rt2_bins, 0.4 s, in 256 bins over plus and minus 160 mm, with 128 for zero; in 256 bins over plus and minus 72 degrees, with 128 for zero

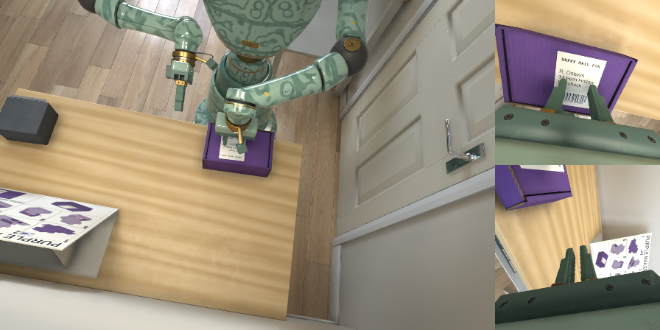R 482 -164 137, 86 6 -51, 51 3 86, 10. L 536 11 93, 1 -1 -100, 6 -100 1, 36. Base. Camera 966 18 948, -39 5 -92, -16 98 13

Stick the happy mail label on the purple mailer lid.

0 128 128 128 128 128 128 232 118 127 118 128 128 128 171 128 128 128
